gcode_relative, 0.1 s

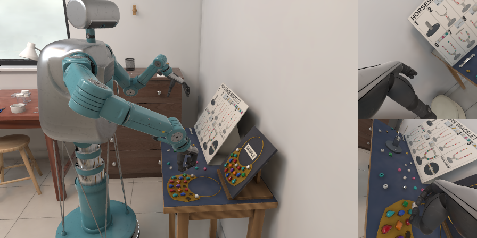R 466 -366 40, -5 -4 -100, 74 67 -6, 2, tips 18 34 106, 19 57 108, 7 45 63. L 479 279 159, 0 0 -100, -100 0 0, 96, tips 15 12 123, 21 -106 124, 4 -106 125. Base. Camera 360 -1212 581, 8 93 -36, 100 -8 2

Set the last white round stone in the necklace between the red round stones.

T1 G91 G1 X-2.5 Y-13.4 Z-6.0 A0.1 B-0.1 C-1.5 S0.0
